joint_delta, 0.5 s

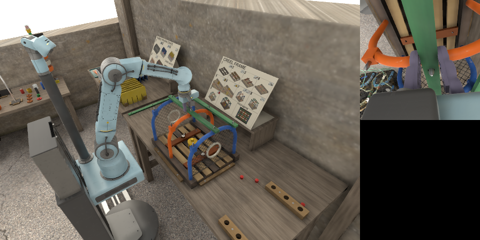R joints 14 14 2 100 -23 78 -124, 499 -94 303, 0 0 -100, 100 2 0, 23. Torso joints 496. Base. Camera -8 -918 950, 39 70 -60, 84 -54 -8

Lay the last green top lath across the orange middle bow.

R500499500502500499500515
